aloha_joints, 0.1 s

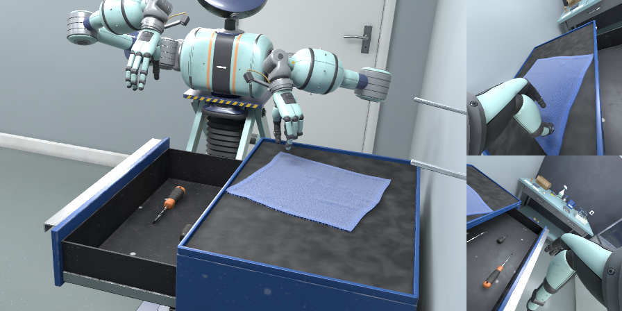R joints 112 33 -76 107 -101 99 -108, 516 -89 342, 0 0 -100, 100 0 0, 96, tips 15 -12 123, 21 106 124, 4 106 125, -13 107 122. L joints 99 58 -81 119 64 -108 94, 513 305 221, 0 0 -100, -75 -66 0, 22, tips 15 -21 124, 15 -73 125, 6 -43 74, -10 -41 66. Torso joints 322. Camera 1979 574 779, -89 -25 -38, -29 96 6
[1.727, 1.019, -1.412, 2.084, 1.118, -1.884, 1.634, 0.23, 0.015, -0.021, 0.124, 0.015, -0.073, 0.125, 0.006, -0.043, 0.074, -0.010, -0.041, 0.066, 1.950, 0.574, -1.327, 1.874, -1.771, 1.726, -1.886, 1.00, 0.015, -0.012, 0.123, 0.021, 0.106, 0.124, 0.004, 0.106, 0.125, -0.013, 0.107, 0.122, 0.322]

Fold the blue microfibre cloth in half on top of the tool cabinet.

[1.723, 0.999, -1.410, 1.979, 1.095, -1.758, 1.436, 0.23, 0.015, -0.021, 0.124, 0.015, -0.073, 0.125, 0.006, -0.043, 0.074, -0.010, -0.041, 0.066, 1.951, 0.573, -1.327, 1.873, -1.770, 1.726, -1.886, 1.00, 0.015, -0.012, 0.123, 0.021, 0.106, 0.124, 0.004, 0.106, 0.125, -0.013, 0.107, 0.122, 0.321]
